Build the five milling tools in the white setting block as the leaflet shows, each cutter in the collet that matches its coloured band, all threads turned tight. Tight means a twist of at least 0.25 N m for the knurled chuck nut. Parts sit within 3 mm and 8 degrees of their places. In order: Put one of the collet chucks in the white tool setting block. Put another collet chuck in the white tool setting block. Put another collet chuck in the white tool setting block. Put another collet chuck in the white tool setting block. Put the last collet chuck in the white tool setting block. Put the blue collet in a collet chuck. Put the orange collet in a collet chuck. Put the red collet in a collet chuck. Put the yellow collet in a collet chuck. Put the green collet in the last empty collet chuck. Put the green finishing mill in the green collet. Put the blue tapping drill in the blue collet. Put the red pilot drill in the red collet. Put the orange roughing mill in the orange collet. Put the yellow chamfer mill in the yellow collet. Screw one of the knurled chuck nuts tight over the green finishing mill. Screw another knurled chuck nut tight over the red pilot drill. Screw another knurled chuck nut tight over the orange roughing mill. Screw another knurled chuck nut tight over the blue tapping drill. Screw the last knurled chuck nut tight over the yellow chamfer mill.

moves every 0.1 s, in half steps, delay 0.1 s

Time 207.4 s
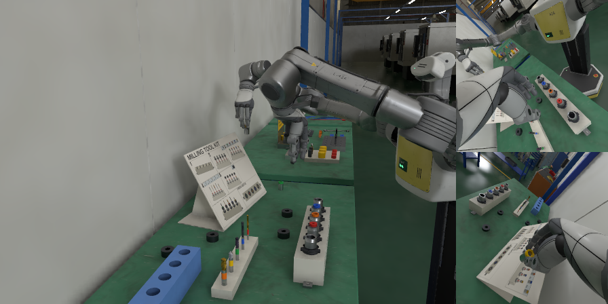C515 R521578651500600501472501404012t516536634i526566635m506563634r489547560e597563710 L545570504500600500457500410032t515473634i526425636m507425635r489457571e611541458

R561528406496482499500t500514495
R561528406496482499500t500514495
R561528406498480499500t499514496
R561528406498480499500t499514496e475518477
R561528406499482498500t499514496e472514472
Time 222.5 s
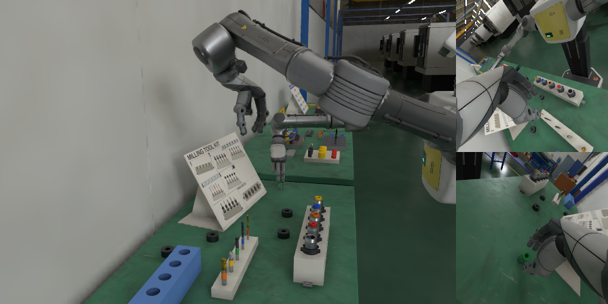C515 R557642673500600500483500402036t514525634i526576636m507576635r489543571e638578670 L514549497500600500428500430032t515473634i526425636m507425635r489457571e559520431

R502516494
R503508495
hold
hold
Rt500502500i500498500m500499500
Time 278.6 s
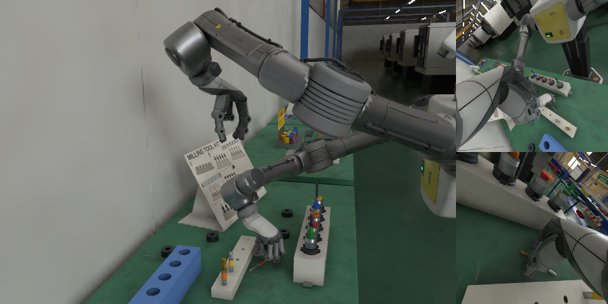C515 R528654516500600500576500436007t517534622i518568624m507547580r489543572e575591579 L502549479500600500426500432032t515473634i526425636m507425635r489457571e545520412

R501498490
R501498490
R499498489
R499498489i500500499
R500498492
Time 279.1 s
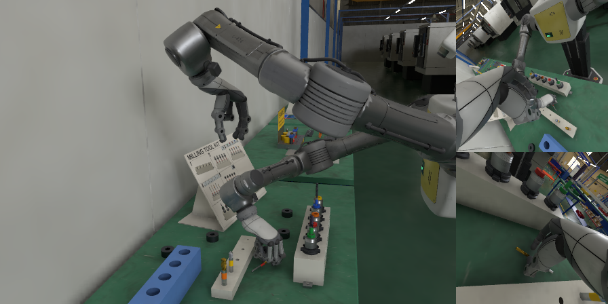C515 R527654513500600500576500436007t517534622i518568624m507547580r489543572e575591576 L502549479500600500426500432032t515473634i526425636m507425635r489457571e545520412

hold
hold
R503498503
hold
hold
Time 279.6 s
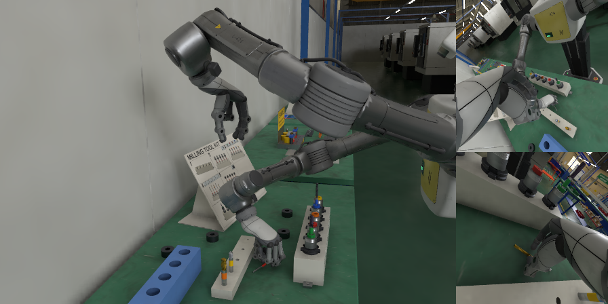C515 R527654512500600500576500436007t517534622i518568623m507547580r489543572e574591575 L502549479500600500426500432032t515473634i526425636m507425635r489457571e545520412

hold
hold
hold
Rt500503500i500497500
Rt501505500i501496500
Rt501505500i501496500
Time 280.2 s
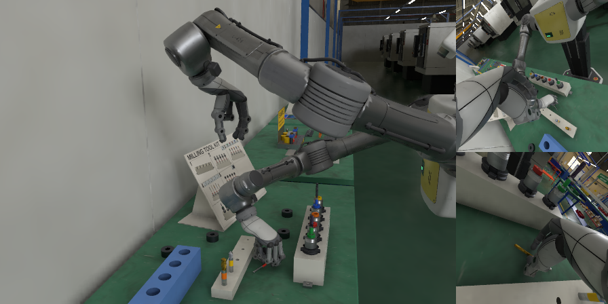C515 R527654512500600500576500436004t517536622i518566623m507547580r489543572e574591575 L502549479500600500426500432032t515473634i526425636m507425635r489457571e545520412

Rt501505500i501495500
Rt501505500i500496500
Rt501505500i500496500
Rt501505500i500495500
hold
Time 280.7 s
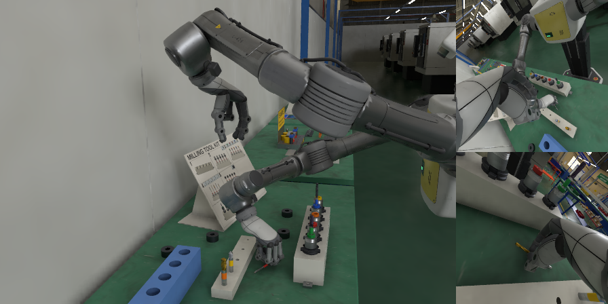C515 R527654512500600500576500436000t518543622i519560624m507547580r489543572e574591575 L502549479500600500426500432032t515473634i526425636m507425635r489457571e545520412

R504500501t500501500i500499500
Rt500504498i500498498m500500499r500500499
Rt501506497i501496497m500500496r500500497
Rt501506498i501496498
Rt501506498i501495498m500500496r500500497
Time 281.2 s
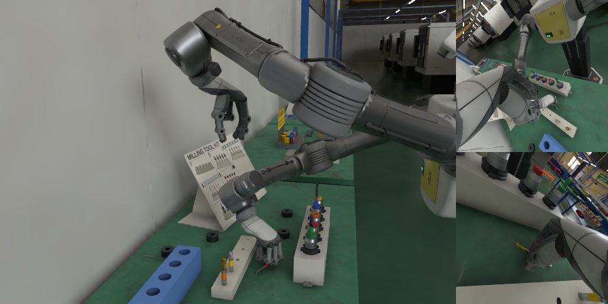C515 R527654512500600500576500436000t519544622i519559623m507547577r489544569e574591575 L502549479500600500426500432032t515473634i526425636m507425635r489457571e545520412

Rm500500497r500500497
Rm500500497r500500497
R504498501m500500497r500500497
R504494501
R501490502m500500497r500501497
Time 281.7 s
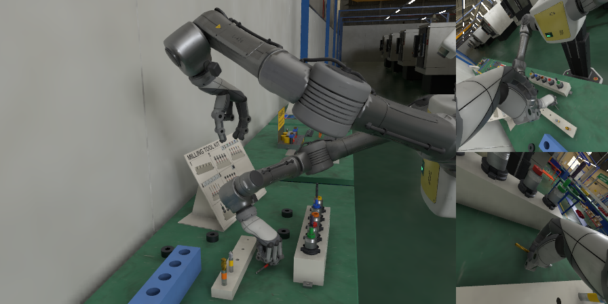C515 R527654512500600500576500436000t519544623i519560624m507547573r489544565e574591576 L502549479500600500426500432032t515473634i526425636m507425635r489457571e545520412

R501486502
R504484501
R504480501m500501498r500501498
R504478501
R504478501
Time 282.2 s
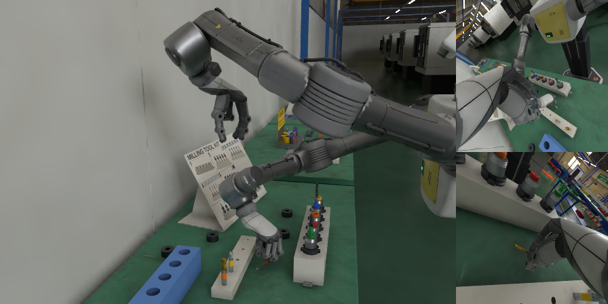C515 R527650512500600500576500436000t519544623i519560624m507548569r489545562e574589577 L502549479500600500426500432032t515473634i526425636m507425635r489457571e545520412

R504484501
hold
hold
hold
R502478501501504498500
R502460501503508495500
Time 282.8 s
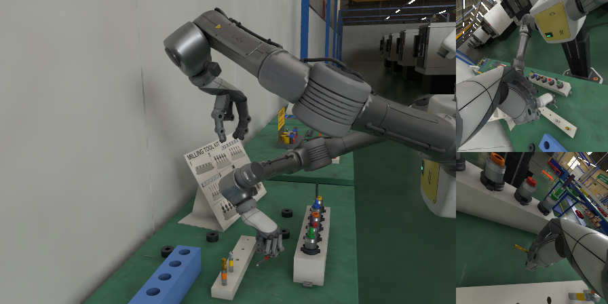C515 R527648512500600500576500435000t519544623i519560624m507548569r489545561e574588577 L502549479500600500426500432032t515473634i526425636m507425635r489457571e545520412

R504456501511514490500
R506462500517522484500
R509464498518526480500
R510464501518526480500
R514466502518526480500
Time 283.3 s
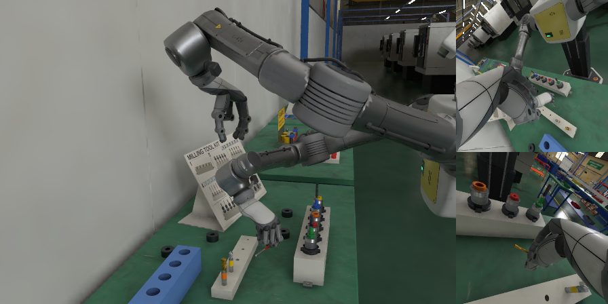C515 R528638512514598511564499423000t519544623i519560624m507548569r489545561e571582575 L502549479500600500426500432032t515473634i526425636m507425635r489457571e545520412

R516468502516526479500
R518468503514526479500e491480494
R520470503512526476500e492472500
R519470505512526476500e493468504
R519470505510526476500e497480505
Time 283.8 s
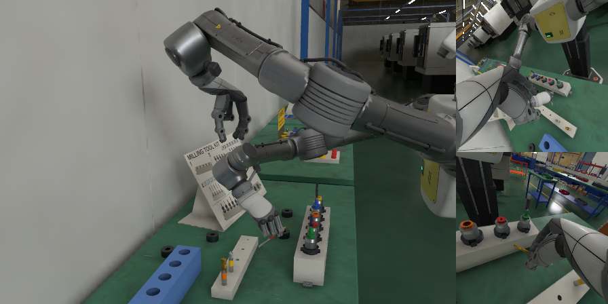C515 R533629512537591518544500410000t519544623i519560624m507548569r489545561e570576577 L502549479500600500426500432032t515473634i526425636m507425635r489457571e545520412

R521472506508526475500e500492508
R521474506508528475500e501498513
R521474506507528473500
R523472506505526472500
R523472508505526474500
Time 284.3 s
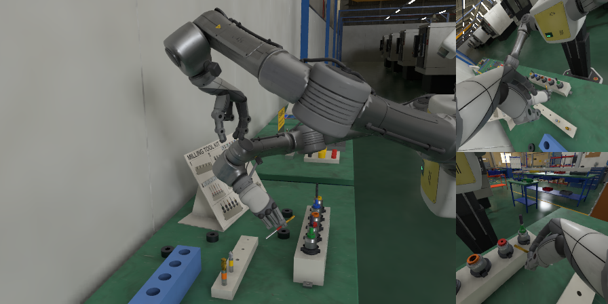C515 R539622513561578513520500402000t519544623i519560624m507548569r489545561e571575582 L502549479500600500426500432032t515473634i526425636m507425635r489457571e545520412

R523474508503526474500
R523474508501526473500
R523474508501526473500
R523474508499528473500
R523476508497528472500
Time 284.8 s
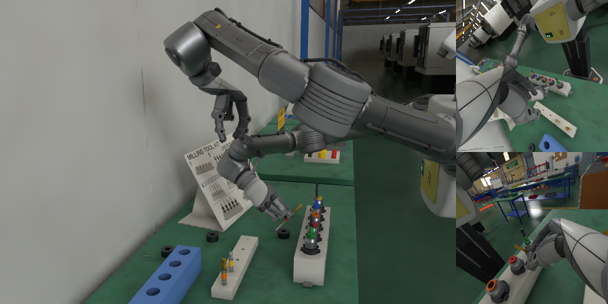C515 R545615514579561497496500400000t519544623i519560624m507548569r489545561e575578593 L502549479500600500426500432032t515473634i526425636m507425635r489457571e545520412

R525476508496526474500
R525474508496526474500
R525474508494526474500
R524474510492526473500
R526476511491526473500
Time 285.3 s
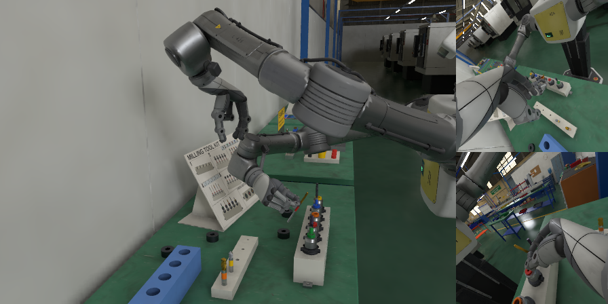C515 R551607515588540475473500404000t519544623i519560624m507548569r489545561e582583606 L502549479500600500426500432032t515473634i526425636m507425635r489457571e545520412

R527476509490528475500
R527476509490528477500e548540546
R529478509488526476500e553544543
R533480509486526476500e558550538
R533484509485526478500e565556535
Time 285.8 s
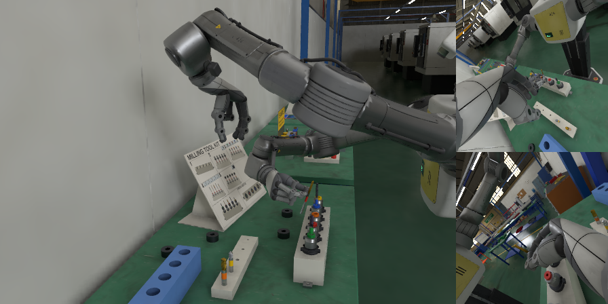C515 R557600516585517451450500413000t519544623i519560624m507548569r489545561e596593619 L502549479500600500426500432032t515473634i526425636m507425635r489457571e545520412

R529500509485526479500e563558527
R521518506486522482500e561564514
R512528503491514487500e543560495
R506530500e522542485
R502518501
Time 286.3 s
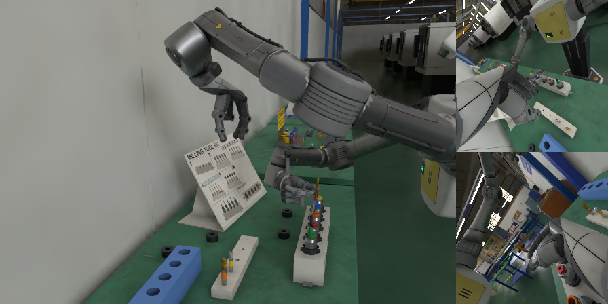C515 R562603517576499435435500424000t519544623i519560624m507548569r489545561e609607622 L502549479500600500426500432032t515473634i526425636m507425635r489457571e545520412

R502506501
hold
hold
hold
R499498498500500494500
R495500495499500489500
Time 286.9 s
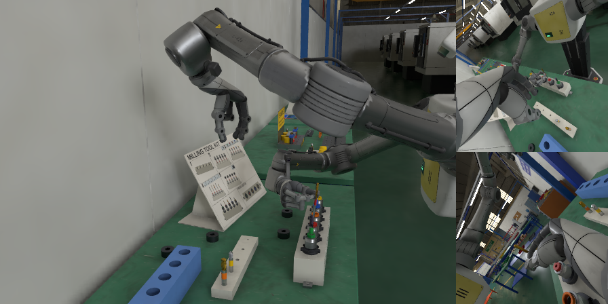C515 R562604517576498435435501424000t519544623i519560624m507548569r489545561e610607622 L502549479500600500426500432032t515473634i526425636m507425635r489457571e545520412

R496500493499500487500
R497502495501500490500
R499504498
R502508501501500498500
R504508501
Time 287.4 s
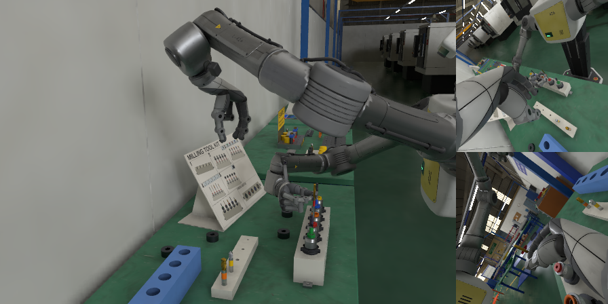C515 R560605515576492435435506424000t519544623i519560624m507548569r489545561e609608620 L502549479500600500426500432032t515473634i526425636m507425635r489457571e545520412

R502508501
R502504501
hold
hold
R503498503
R505500505
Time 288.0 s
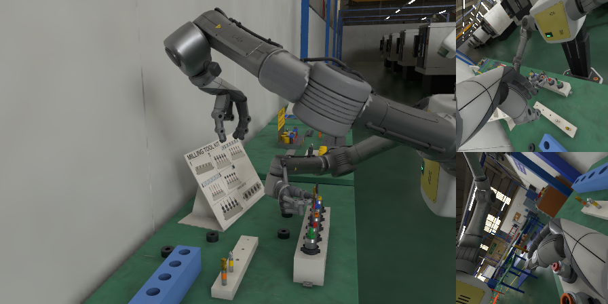C515 R560607515576492435435506424000t519544623i519560624m507548569r489545561e609609620 L502549479500600500426500432032t515473634i526425636m507425635r489457571e545520412

R505504505
R503506503
hold
hold
hold
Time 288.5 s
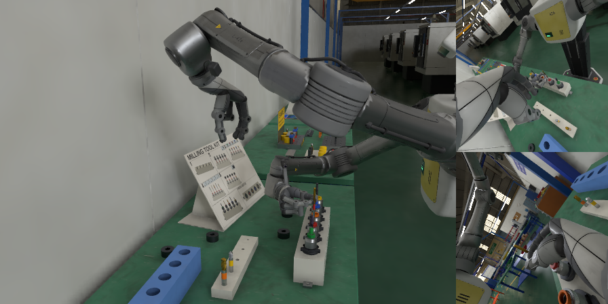C515 R560608516576492435435506424000t519544623i519560624m507548569r489545561e610609620 L502549479500600500426500432032t515473634i526425636m507425635r489457571e545520412

R502500499
R502502499
R502506499
R504508499
R504508501
R504510501
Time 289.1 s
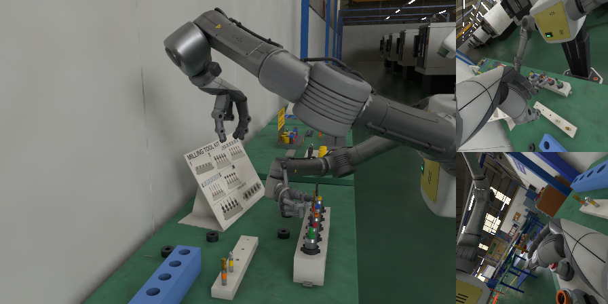C515 R560610516576492435435506424000t519544623i519560624m507548569r489545561e610610619 L502549479500600500426500432032t515473634i526425636m507425635r489457571e545520412

R502508501
hold
hold
hold
R504500501
R504504501
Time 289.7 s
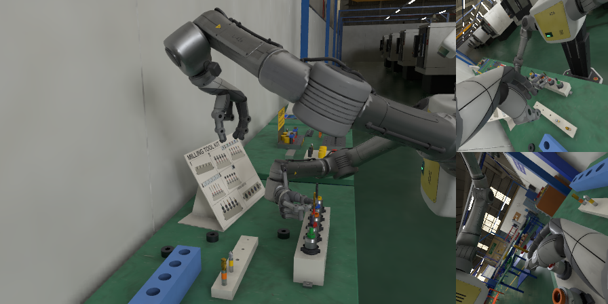C515 R560611516576492435435506424000t519544623i519560624m507548569r489545561e610611619 L502549479500600500426500432032t515473634i526425636m507425635r489457571e545520412

R504508501
R502510501
R502510501
R502510501
R504508501
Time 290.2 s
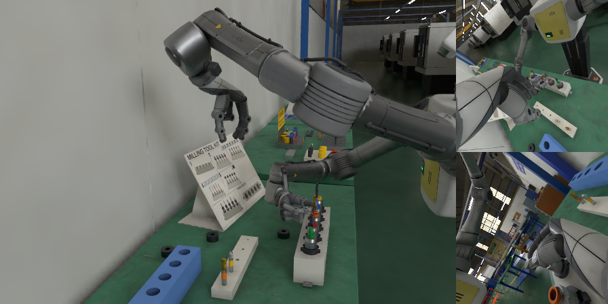C515 R560614516576491435435506424000t519544623i519560624m507548569r489545561e611612618 L502549479500600500426500432032t515473634i526425636m507425635r489457571e545520412

R504508501
R502510501
R502510501
R504508501
R504508501
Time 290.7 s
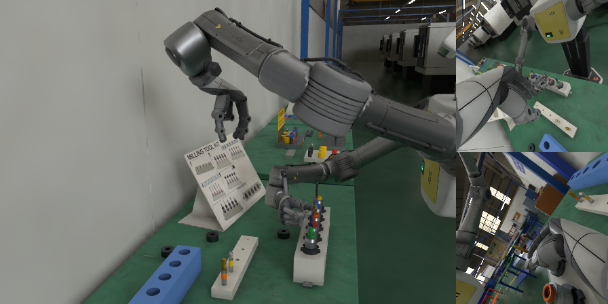C515 R560617516576492435435506424000t519544623i519560624m507548569r489545561e611613617 L502549479500600500426500432032t515473634i526425636m507425635r489457571e545520412

R502506501
R502502501
hold
R504500501
hold
hold
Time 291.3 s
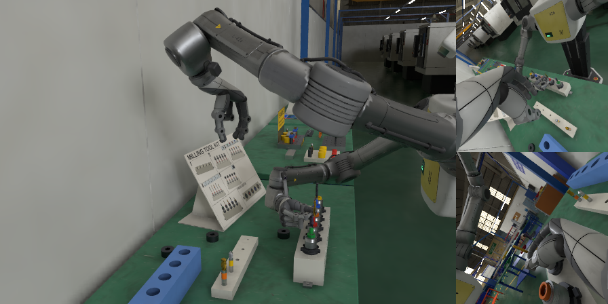C515 R561618516576492435435506424000t519544623i519560624m507548569r489545561e611614617 L502549479500600500426500432032t515473634i526425636m507425635r489457571e545520412

hold
Rt500503499i500498499
Rt500499500i500499500
Ri500501500
hold
Rt500498500i500502500
Ri500502500
Rt499495500i499505500m500500501r500500501
Rt499491500i499508500m500499505r500499505
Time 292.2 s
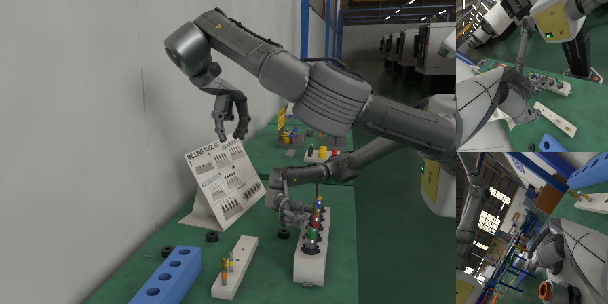C515 R561618516576492435435506424000t518542623i519562624m507548569r489545561e611614617 L502549479500600500426500432032t515473634i526425636m507425635r489457571e545520412

Rm500499508r500499506
Ri499503500m500499508r500499506
Rm500500506r500499505
Ri500499500r500499504
R502486501
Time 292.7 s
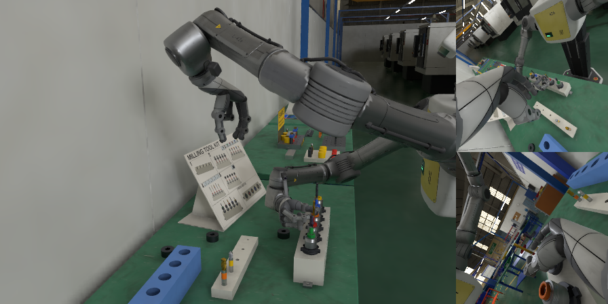C515 R561618516576492435435506424008t517534623i518569624m507547579r489544569e611614617 L502549479500600500426500432032t515473634i526425636m507425635r489457571e545520412

R502464501e489482510
R501444502501500502500m500500501e485470517
R501432502503500505500e482462520
R501418511507498512500
R501408529515498521500
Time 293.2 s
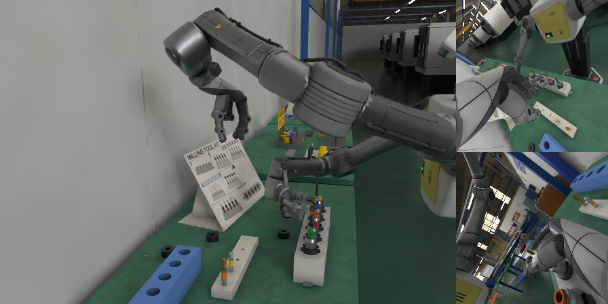C515 R560606516576495435435506424008t517534623i518568624m507547580r489543571e608605622 L502549479500600500426500432032t515473634i526425636m507425635r489457571e545520412

R500410549522498526500
R499420568524498529500
R500432581522498528500e508416550
R498444588522498528500e515422545
R496454594522498528500e522432541
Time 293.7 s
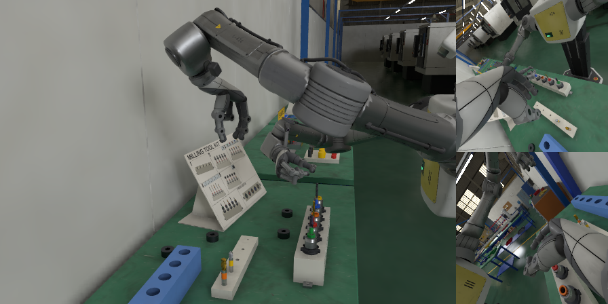C515 R560587532574526438435505424008t517534623i518568624m507547580r489543571e609582636 L502549479500600500426500432032t515473634i526425636m507425635r489457571e545520412

R496462596522498528500e524438535
R498468597522496528500
R498468597522496528500
R498468597524498529500
R500470597524498529500
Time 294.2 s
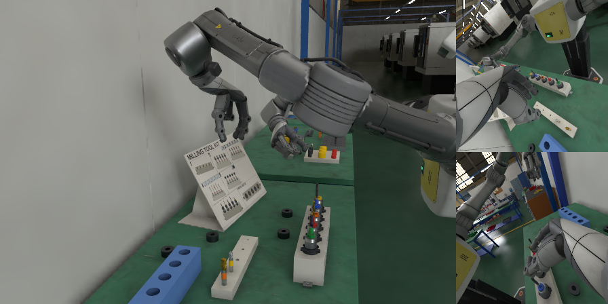C515 R558579558564556447435503424008t517534623i518568624m507547580r489543571e618567645 L502549479500600500426500432032t515473634i526425636m507425635r489457571e545520412

R500470597524496529500
R498470595524496529500
R498470595522498528500e531460516
R498472595522498528500e535462517
R500472595524498529500
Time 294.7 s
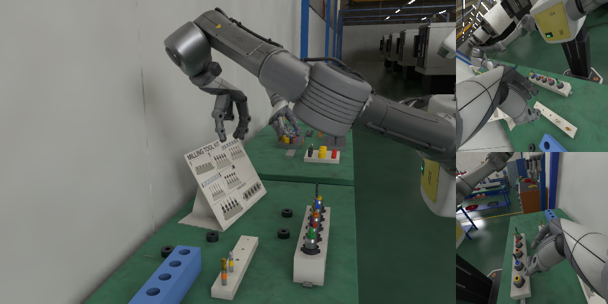C515 R557572584546580462435502424008t517534623i518568624m507547580r489543571e629556651 L502549479500600500426500432032t515473634i526425636m507425635r489457571e545520412

R500472595524498529500
R500472595524498529500
R500474595524498529500
R500476595524500529500
R500480595524500529500
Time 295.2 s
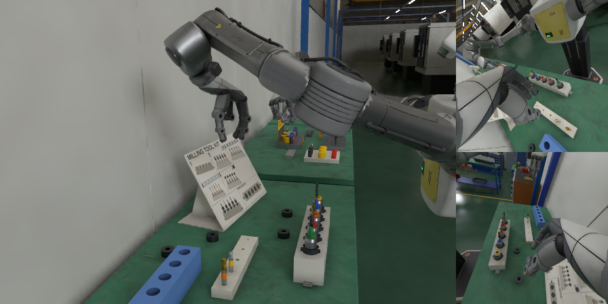C515 R555565611523595481435500424008t517534623i518568624m507547580r489543571e639549654 L502549479500600500426500432032t515473634i526425636m507425635r489457571e545520412

R500486589522500526500
R500496581521498524500e528488505
R501508560518500519500e526498505
R502518533513500514500e522504504
R501518511506500508500
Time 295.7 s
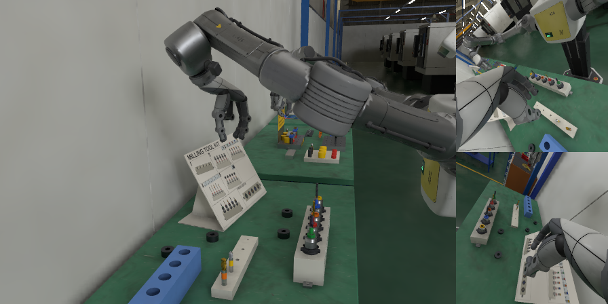C515 R554565632502600498435500424008t517534623i518568624m507547580r489543571e648547655 L502549480500600500426500432032t515473634i526425636m507425635r489457571e545520412

R502508501
hold
hold
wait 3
R501496496
R502496494
